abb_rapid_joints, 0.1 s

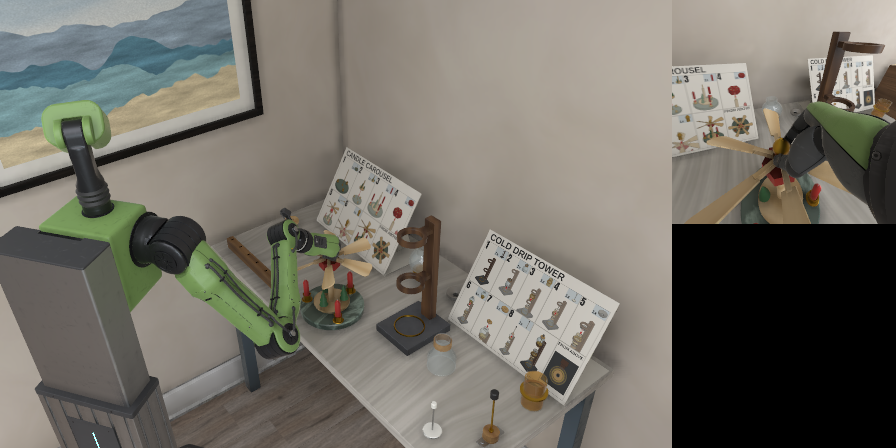R joints 5 33 123 -90 90, 511 -352 958, 51 14 -85, 32 -95 4, 2, tips 17 36 123, 16 61 124, 7 46 62, -10 43 56. Torso joints 718. Base. Camera -882 -890 2052, 78 29 -55, 32 -95 -4
MoveAbsJ [4.9,33.2,123.1,-90.2,90.1], vmax, fine, tool0;
g_MoveTo 2.1;
Set_thumb [17.1,36.3,122.8];
Set_index [15.9,61.3,124.5];
Set_middle [6.6,45.5,62.2];
Set_ring [-9.9,43.3,55.7];
Set_torso [717.7];
Set_base [0.0,0.0,0.0];

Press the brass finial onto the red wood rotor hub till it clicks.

MoveAbsJ [4.3,32.7,121.3,-88.0,89.5], vmax, fine, tool0;
g_MoveTo 0.0;
Set_thumb [21.1,68.9,105.0];
Set_index [22.4,27.0,106.5];
Set_middle [6.6,45.5,62.3];
Set_ring [-9.9,43.3,55.8];
